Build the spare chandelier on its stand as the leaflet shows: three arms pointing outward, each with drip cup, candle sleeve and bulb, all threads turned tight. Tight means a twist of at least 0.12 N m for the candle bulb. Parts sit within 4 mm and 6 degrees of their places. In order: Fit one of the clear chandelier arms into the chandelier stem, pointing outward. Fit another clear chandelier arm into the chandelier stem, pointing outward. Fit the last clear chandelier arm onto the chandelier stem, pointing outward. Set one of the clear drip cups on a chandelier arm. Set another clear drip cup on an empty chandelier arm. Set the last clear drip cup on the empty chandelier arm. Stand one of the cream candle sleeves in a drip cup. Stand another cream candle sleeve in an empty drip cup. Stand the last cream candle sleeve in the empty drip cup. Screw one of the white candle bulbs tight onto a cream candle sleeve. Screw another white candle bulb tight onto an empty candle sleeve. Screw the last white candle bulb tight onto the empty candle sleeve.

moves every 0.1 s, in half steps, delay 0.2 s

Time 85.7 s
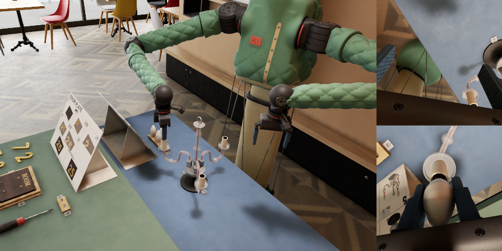C533 R480698531502600500511500401033e434630649 L588669482500600500401500512110e709586457

R501500502500606500500
R501498502502608499500
R501498502502608499500
R501498502503608501500
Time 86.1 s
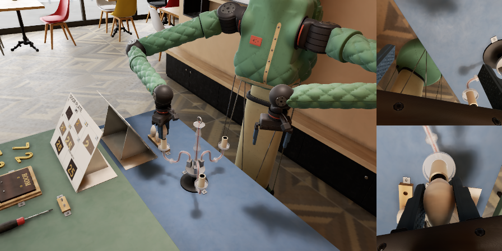C533 R480698531501600500435501424033e435635650 L588669482500600500401500512110e709586457

R501498502503608501500e511526491
R501498502500608500500
R501500502500608500500
R502498504502608499500
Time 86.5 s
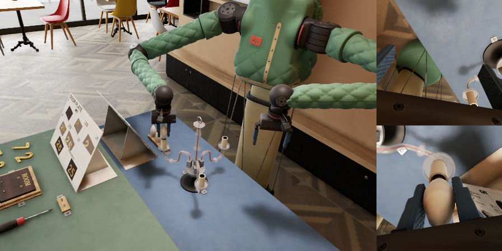C533 R480698531501600500401501486033e438641650 L588669482500600500401500512110e709586457

R502498504502606499500e514528492
R501498502503608501500
R501498502503610501500
R501498502501606502500
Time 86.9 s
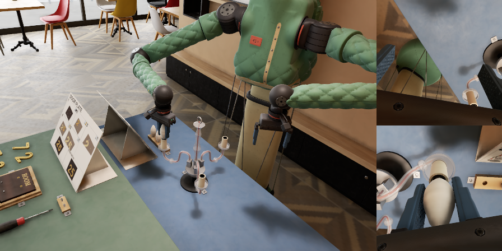C533 R480698531502600500430501571033e441647652 L588669482500600500401500512110e709586457

R501500502500608500500
R501500502502606499500e521536493
R501498502502606499500
R503498501503606501500
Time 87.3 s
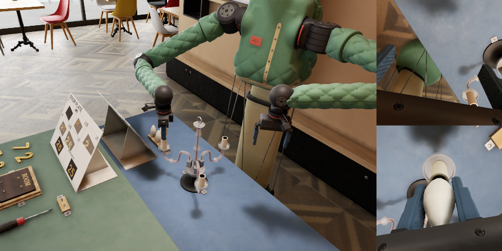C533 R480698531502600500504500600033e445655652 L588669482500600500401500512110e709586457

R501500502501608502500
R501500502500584500500e521532493
R502498504500542500500
hold
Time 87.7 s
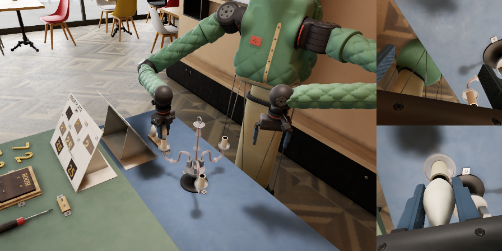C533 R480698531502600500574499567033e450663652 L588669482500600500401500512110e709586457

hold
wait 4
R500498504
hold
hold
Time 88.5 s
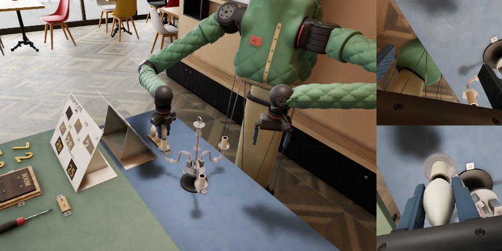C533 R480698531502600500581499559033e451664653 L588669482500600500401500512110e709586457

R501498502
R501498502500500500511
hold
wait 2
R499498503500492500500
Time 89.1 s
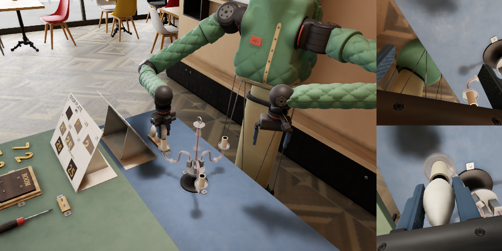C533 R480698531502600500581499559044e451664653 L588669482500600500401500512110e709586457

R499498503500454500500
R501496502498414501500
R499496503497398499500
R499496503497394499500e476460489
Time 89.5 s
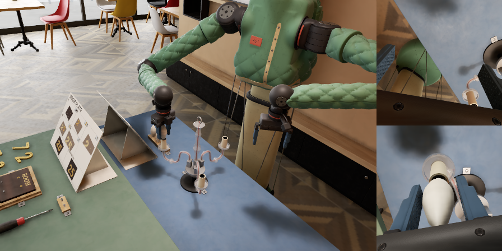C533 R480698531502600500570498571044e450663653 L589669482500600500401500512110e709586457

R502498504498392501500
R502498504498394501500
R501498502499390498500
R499496503499392498500
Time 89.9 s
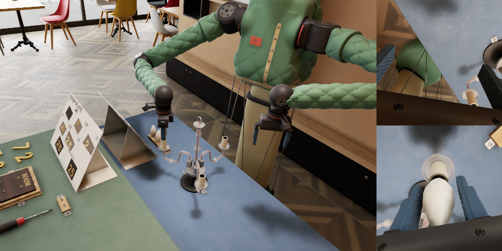C533 R480698531501600500498500600044e444654652 L588669482500600500401500512110e709586457

R499496503497392499500e484466488
R501496502498392501500
R501496502498392501500
R502498504500394500500
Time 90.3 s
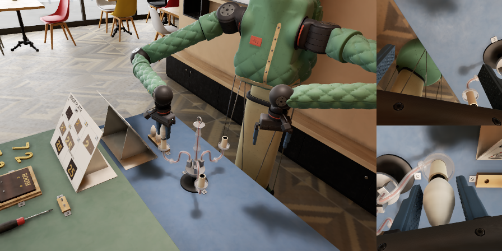C533 R480698531501600500419501558044e441647652 L588669482500600500401500512110e709586457

R501498502497394499500
R501498502497390499500e490474487
R499498503498392501500
R501496502498394501500
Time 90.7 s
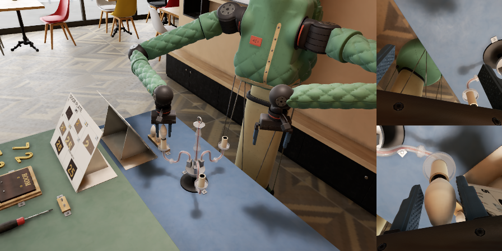C533 R480698531501600500400501490044e438641651 L588669482500600500401500512110e709586457

R501496502500392500500
R501496502497392499500
R501498502497394499500e492476486
R499496503498392501500
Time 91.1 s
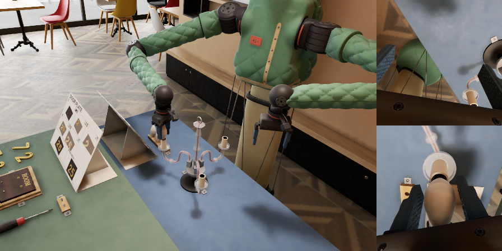C533 R480698531501600500448501414044e436636650 L588669482500600500401500512110e709586457

R501496502498392501500
R502498504498394501500
R501496502498394501500
R502498504499392498500
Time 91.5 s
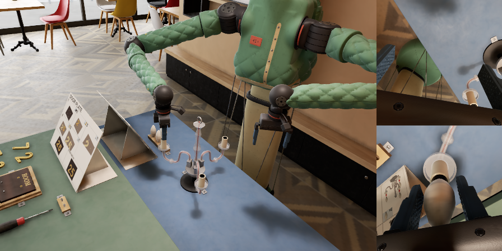C533 R480698531501600500518500402044e434630649 L588669482500600500401500512110e709586457

R501498502499392498500e494478485
R499498503498400501500
R501496502498438501500
hold
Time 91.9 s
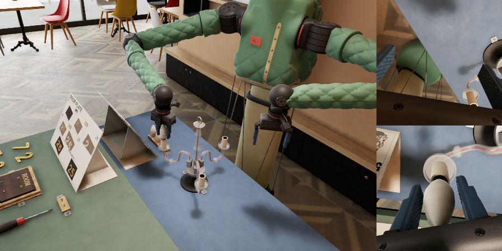C533 R480698531502600500589499455044e432625648 L588669482500600500401500512110e709586457

hold
R501498502500500500484
hold
hold
hold
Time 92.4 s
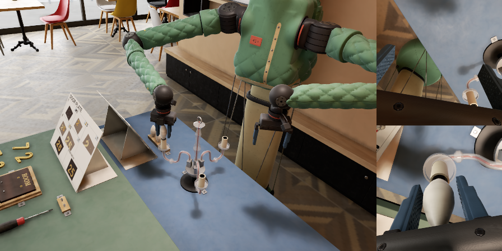C533 R480698531502600500596499472044e432624647 L588669482500600500401500512110e709586457

R502498504
hold
R501498502500508500500
R501498502500546500500
R501498502500586500500
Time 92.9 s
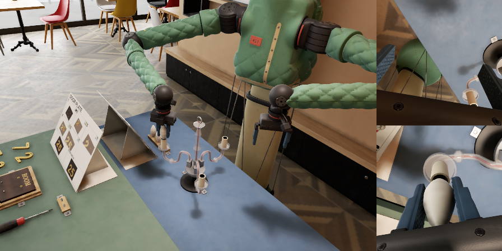C533 R480698531502600500596498472033e432624647 L588669482500600500401500512110e709586457

R501498502502604499500
R501498502503606501500e506520493
R501498502503606501500
R501498502501606502500
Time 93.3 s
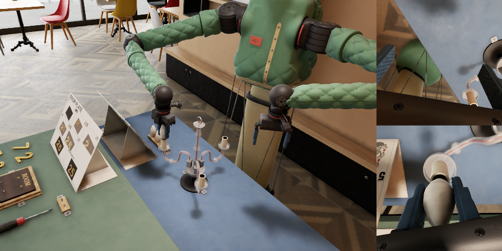C533 R480698531502600500567499426033e433628648 L588669482500600500401500512110e709586457

R501498502501606502500
R502498504502606499500
R500500504502610499500e508522494
R499500503503606501500
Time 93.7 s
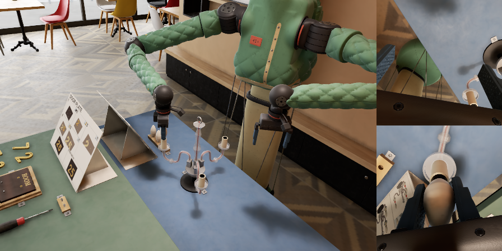C533 R480698531501600500492500400033e434632649 L588669482500600500401500512110e709586457

R501498502503608501500
R501498502502610499500
R501498502500608500500
R501498502501608502500
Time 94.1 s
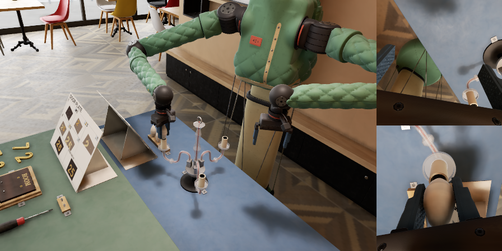C533 R480698531501600500421501439033e436637650 L588669482500600500401500512110e709586457

R501498502503608501500e512526493
R499500503502608499500
R499500503501608502500
R502498504503606501500
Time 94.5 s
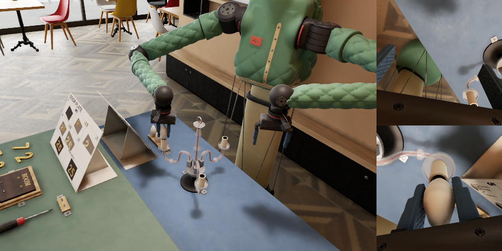C533 R480698531502600500401502517033e439643651 L589669482500600500401500512110e709586457

R501498502503604501500
R501500502503606501500e516530491
R500500504503608501500
R502500504503610501500
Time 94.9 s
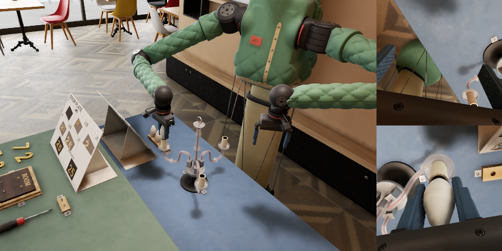C533 R480699531502600500445501584033e442650652 L589669482500600500401500512110e709586457

R501498502503610501500
R501498502503606501500
R501500502500606500500e525538491
R502500504500598500500
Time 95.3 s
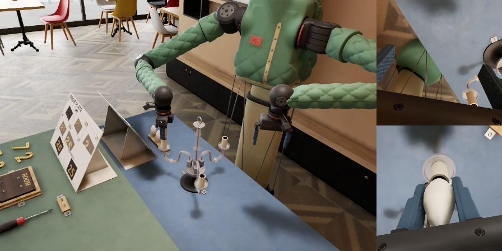C533 R480699531502600500525499597033e446657653 L589669482500600500401500512110e709586457

R502498504500560500500
R501498502500522500500
hold
hold
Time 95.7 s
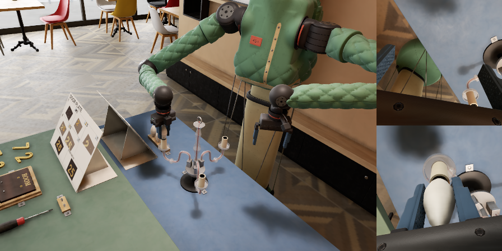C533 R480699531502600500580499561033e451664653 L588669482500600500401500512110e709586457

R501498502500500500511
hold
hold
hold
R502498504500492500500
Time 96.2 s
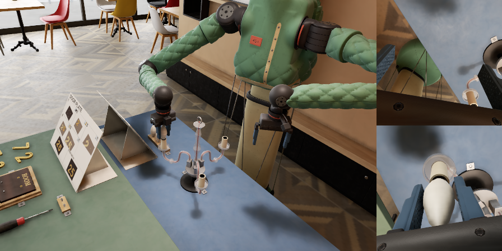C533 R480699531502600500581499559039e451665653 L588669482500600500401500512110e709586457

R502498504500456500500
R499496503498420501500
R499496503497404499500e476462489
R499496503499400498500
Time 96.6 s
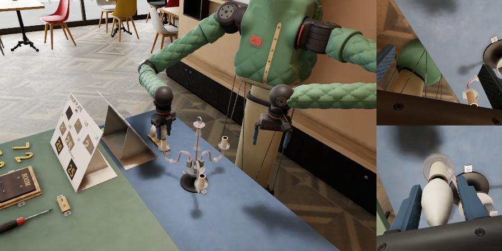C533 R480699531502600500576499565044e450663653 L589669482500600500401500512110e709586457

R499498503498398501500
R501498502498398501500
R501496502497396499500e483468486
R501496502499396498500
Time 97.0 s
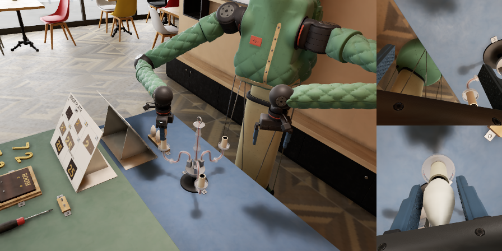C533 R480699531501600500504500600044e445655653 L588669482500600500401500512110e709586457

R499498503500398500500
R502498504498398501500
R501496502497398499500e486470489
R501496502499398498500
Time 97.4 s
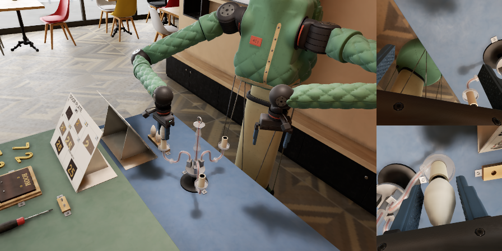C533 R480699531501600501432500573044e441648652 L588669482500600500401500512110e709586457

R499498503498400501500
R501498502497398499500
R501496502500400500500
R501496502498400501500
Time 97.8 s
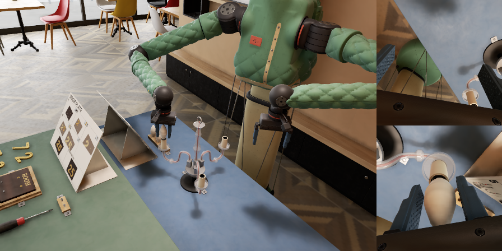C533 R480699531501600500400501503044e438642651 L588669482500600500401500512110e709586457

R501498502497400499500e491476489
R502498504497398499500
R501496502498400501500
R499496503498398501500
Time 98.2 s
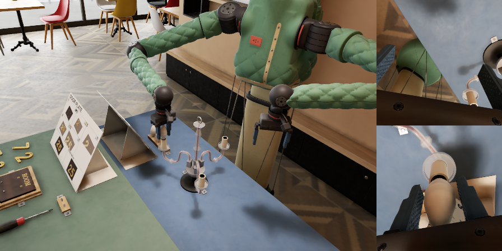C533 R480699531501600500420501440044e436636650 L588669482500600500401500512110e709586457

R499498503498396501500
R501498502498398501500e493478484
R502496504500400500500
R501496502499398498500
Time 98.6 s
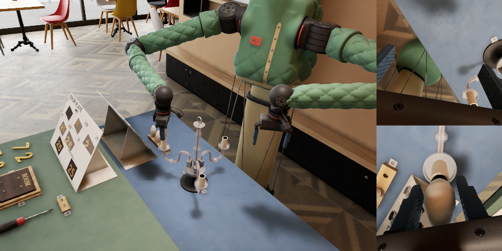C533 R480699531501600500486500401044e434632649 L588669482500600500401500512110e709586457

R501498502497400499500
R501498502498398501500
R501496502498396501500
R501498502497404499500e495480485
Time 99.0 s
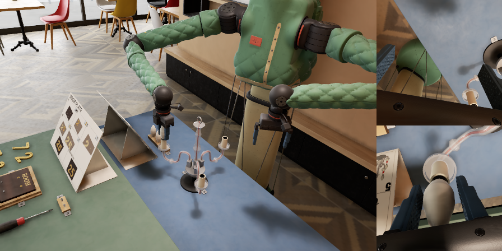C533 R480699531502600500566499425044e433627648 L588669482500600500401500512110e709586457

R501496502497442499500
R502496504500482500500
hold
R501498502500500500484
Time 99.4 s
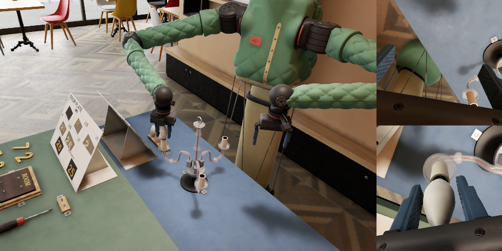C533 R480699531502600500598498480044e432623647 L588669482500600500401500512110e709586457

hold
hold
hold
R501498502500508500500
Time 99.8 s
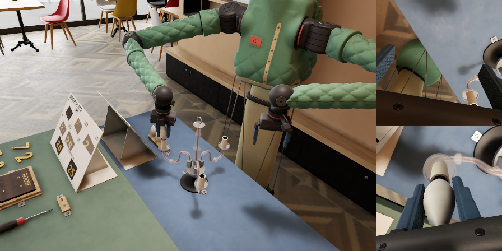C533 R480699531502600500598498482034e432623647 L588669482500600500401500512110e709586457

R501498502500546500500
R501498502500586500500
R501498502503604501500
R502498504503606501500
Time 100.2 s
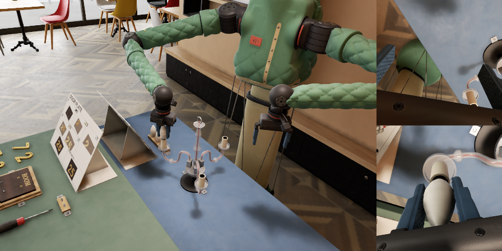C533 R480699531502600500591498458033e432624647 L588669482500600500401500512110e709586457

R501498502503604501500
R499498503503608501500e508522492
R499498503501608502500
R499498503501608502500
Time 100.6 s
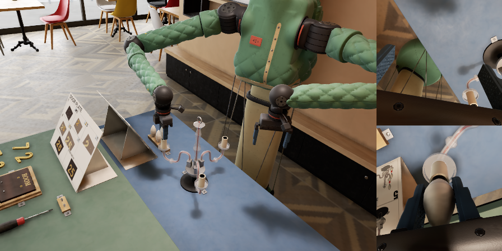C533 R480699531502600500533499406033e433629649 L588669482500600500401500512110e709586457

R502498504502606499500
R502498504502608499500e510524493
R501498502502608499500
R499498503502608499500
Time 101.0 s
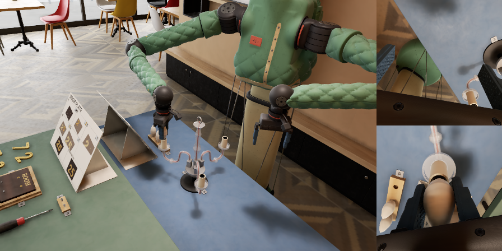C533 R480699531501600500462500408033e435634650 L589669482500600500401500512110e709586457

R499498503503608501500
R501498502503604501500
R502498504500606500500e511526495
R502498504500608500500
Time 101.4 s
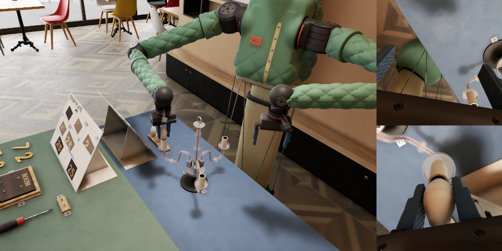C533 R480699531501600501403501475033e437639651 L589669482500600500401500512110e709586457

R501498502502608499500
R501498502503608501500
R499498503503606501500
R499500503501606502500e515530495
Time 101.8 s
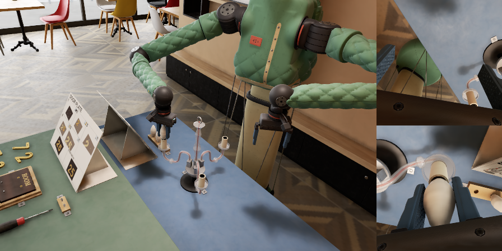C533 R480699531502600500416501554033e440645651 L588669482500600500401500512110e709586457

R499498503501608502500
R502498504503606501500
R501498502502608499500
R501498502502602499500e521534493
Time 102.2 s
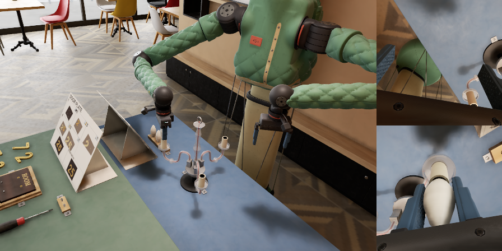C533 R480699531502600500471500596033e443652652 L589669482500600500401500512110e709586457

R502498504500578500500
R502498504500552500500
R502498504500542500500
R502498504500538500500
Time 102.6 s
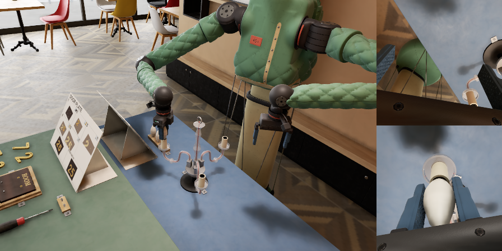C533 R480699531502600500546499589033e447659653 L588669482500600500401500512110e709586457

R502500504500538500500
R502500504500536500500
R501500502500526500500
hold
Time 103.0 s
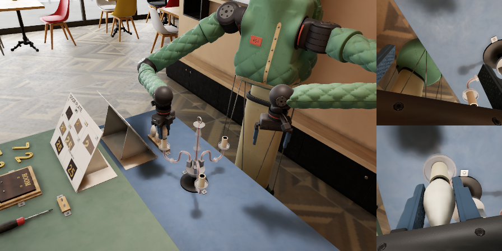C533 R480699532502600500569498573034e449662653 L589669482500600500401500512110e709586457

hold
R499500503500502500513
hold
hold
hold
